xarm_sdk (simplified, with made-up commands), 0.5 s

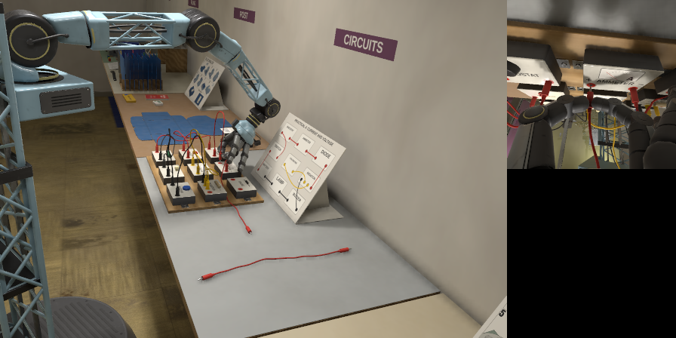R 733 -94 78, -60 30 -75, -43 -90 -2, 3, tips 0 -16 159, 30 126 156, 0 10 162, -30 124 158. Base. Camera -431 -1201 712, 72 58 -39, 65 -75 8
arm.set_servo_cartesian([732.8, -93.6, 78.2, -178.5, 41.8, -24.5])
arm.set_gripper_position(18)
arm.move_thumb(0.0, -16.3, 159.4)
arm.move_index(30.3, 125.7, 155.7)
arm.move_middle(0.0, 10.2, 161.7)
arm.move_ring(-30.3, 123.6, 157.5)
base.move(0.0, 0.0, 0.0)

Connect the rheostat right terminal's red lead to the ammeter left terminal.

arm.set_servo_cartesian([732.0, -93.4, 70.6, -178.5, 41.8, -24.5])
arm.set_gripper_position(0)
arm.move_thumb(0.0, 2.3, 147.1)
arm.move_index(30.3, 126.5, 155.1)
arm.move_middle(0.0, -17.1, 141.9)
arm.move_ring(-30.3, 123.7, 157.4)
